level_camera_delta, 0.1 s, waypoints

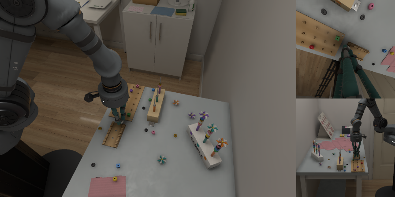R -116 605 395, -1 100 0, 81 1 -58, 16. Base. Camera 647, 1 77 64, 100 -1 0

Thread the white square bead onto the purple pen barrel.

R534491438500501500494 B500500500
